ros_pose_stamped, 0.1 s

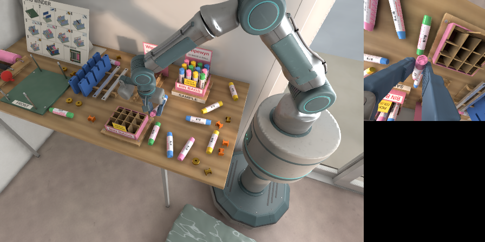R 594 169 110, 2 -14 -99, 100 5 1, 22. Base. Camera 293 681 827, 18 -56 -80, -94 -34 2
pose: {position: {x: 0.5936, y: 0.1695, z: 0.1100}, orientation: {x: 0.688, y: 0.722, z: -0.044, w: 0.057}}
gripper: {position: 0.0219}
base: {forward: 0.0000, left: 0.0000, turn_left: 0.000}

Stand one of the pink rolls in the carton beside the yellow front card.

pose: {position: {x: 0.6260, y: 0.1866, z: 0.1407}, orientation: {x: 0.693, y: 0.719, z: 0.047, w: -0.034}}
gripper: {position: 0.0200}
